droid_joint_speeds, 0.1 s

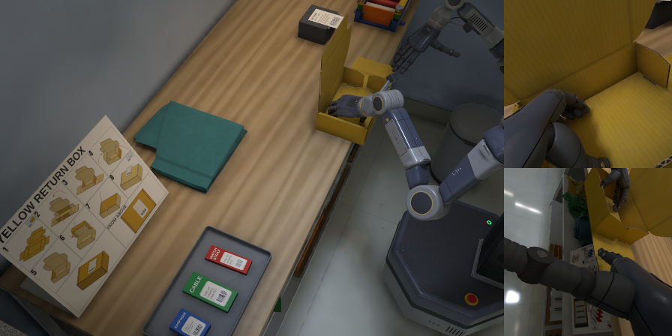R joints 78 34 -59 102 65 -100 -58, 395 -298 827, -1 -4 -100, 50 87 -4, 96, tips 122 1 31, 28 142 99, 4 154 101, -16 137 105, -33 114 95. L joints 35 40 -72 96 26 -65 45, 530 36 819, 1 -31 -95, -99 10 -4, 74, tips 18 -5 125, 21 -94 126, 4 -94 125, -12 -98 121, -28 -95 107. Torso joints 521. Base. Camera 312 1185 2008, 27 -54 -79, -90 -44 -1

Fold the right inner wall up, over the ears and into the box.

[0.91, -0.49, -0.13, 0.08, -0.16, -0.32, -0.75, 0.00, 0.000, 0.000, 0.000, 0.000, 0.000, 0.000, 0.000, 0.000, 0.000, 0.000, 0.000, 0.000, 0.000, 0.000, 0.000, 0.00, 0.00, 0.00, -0.02, 0.00, 0.01, -0.01, 0.17, 0.000, 0.000, 0.000, 0.000, 0.000, 0.000, 0.000, 0.000, 0.000, 0.000, 0.000, 0.000, 0.000, 0.000, 0.000, 0.002, 0.000, 0.000, 0.00]
